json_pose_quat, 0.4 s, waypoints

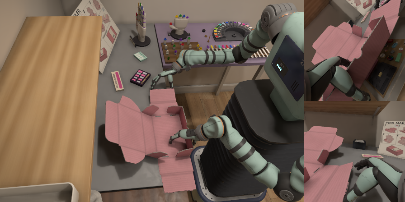R 452 -240 36, 20 62 -76, 97 -21 9, 81, tips 9 -13 102, 18 89 104, 4 89 105. L 400 49 12, 4 0 -100, -97 25 -4, 81, tips 13 5 103, 18 -89 104, 3 -92 105. Base. Camera 625 476 837, -11 -62 -77, -99 11 5
{"right": {"position": [0.452, -0.240, 0.036], "rotation": [0.186, -0.720, -0.599, -0.296], "gripper": 0.081, "thumb": [0.009, -0.013, 0.102], "index": [0.018, 0.089, 0.104], "middle": [0.004, 0.089, 0.105]}, "left": {"position": [0.400, 0.049, 0.012], "rotation": [0.014, -0.613, 0.790, -0.014], "gripper": 0.081, "thumb": [0.013, 0.005, 0.103], "index": [0.018, -0.089, 0.104], "middle": [0.003, -0.092, 0.105]}, "base": [0.000, 0.000, 0.000]}

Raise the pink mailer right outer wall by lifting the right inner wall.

{"right": {"position": [0.480, -0.210, 0.050], "rotation": [0.331, -0.675, -0.598, -0.278], "thumb": [0.017, -0.009, 0.104], "middle": [0.004, 0.090, 0.105]}, "left": {"position": [0.401, 0.048, 0.003], "rotation": [-0.001, -0.610, 0.792, -0.001], "middle": [0.005, -0.090, 0.107]}}
